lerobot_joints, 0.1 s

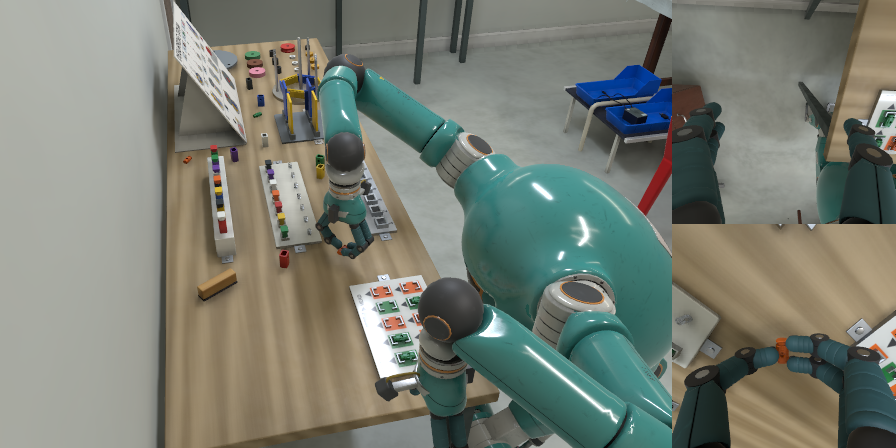R joints 151 72 -89 126 -64 86 128, 407 -123 836, 1 -1 -100, -71 71 -1, 7, tips 0 -14 130, 12 10 131, -12 10 131. L joints 135 110 -64 119 -60 112 -44, 388 361 914, -1 0 -100, 0 -100 0, 126, tips 0 75 145, 12 -74 147, -12 -74 147. Torso joints 230. Base. Camera 608 800 1640, -16 -77 -61, -98 20 0
{"right_j1.pos": 151.3, "right_j2.pos": 72.3, "right_j3.pos": -89.1, "right_j4.pos": 125.8, "right_j5.pos": -63.6, "right_j6.pos": 85.6, "right_j7.pos": 128.1, "right_grip.pos": 5, "right_thumb_x.pos": 0.0, "right_thumb_y.pos": -13.7, "right_thumb_z.pos": 129.7, "right_index_x.pos": 11.5, "right_index_y.pos": 9.9, "right_index_z.pos": 131.0, "right_middle_x.pos": -11.5, "right_middle_y.pos": 10.0, "right_middle_z.pos": 130.6, "left_j1.pos": 135.0, "left_j2.pos": 110.2, "left_j3.pos": -64.2, "left_j4.pos": 118.6, "left_j5.pos": -60.4, "left_j6.pos": 111.6, "left_j7.pos": -44.2, "left_grip.pos": 100, "left_thumb_x.pos": 0.0, "left_thumb_y.pos": 75.1, "left_thumb_z.pos": 145.4, "left_index_x.pos": 11.5, "left_index_y.pos": -74.0, "left_index_z.pos": 146.6, "left_middle_x.pos": -11.5, "left_middle_y.pos": -74.0, "left_middle_z.pos": 146.5, "t1.pos": 229.8, "forward.pos": 0.0, "left.pos": 0.0, "turn_left.pos": 0.0}

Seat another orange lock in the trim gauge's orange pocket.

{"right_j1.pos": 149.5, "right_j2.pos": 66.6, "right_j3.pos": -83.9, "right_j4.pos": 124.1, "right_j5.pos": -62.9, "right_j6.pos": 86.5, "right_j7.pos": 109.4, "right_grip.pos": 0, "right_thumb_x.pos": 0.0, "right_thumb_y.pos": -6.3, "right_thumb_z.pos": 124.7, "right_index_x.pos": 11.5, "right_index_y.pos": 2.9, "right_index_z.pos": 127.7, "right_middle_x.pos": -11.5, "right_middle_y.pos": 4.7, "right_middle_z.pos": 127.5, "left_j1.pos": 135.0, "left_j2.pos": 110.2, "left_j3.pos": -64.2, "left_j4.pos": 118.5, "left_j5.pos": -60.4, "left_j6.pos": 111.6, "left_j7.pos": -44.2, "left_grip.pos": 100, "left_thumb_x.pos": 0.0, "left_thumb_y.pos": 75.1, "left_thumb_z.pos": 145.4, "left_index_x.pos": 11.5, "left_index_y.pos": -74.0, "left_index_z.pos": 146.6, "left_middle_x.pos": -11.5, "left_middle_y.pos": -74.0, "left_middle_z.pos": 146.5, "t1.pos": 229.8, "forward.pos": 0.0, "left.pos": 0.0, "turn_left.pos": 0.0}
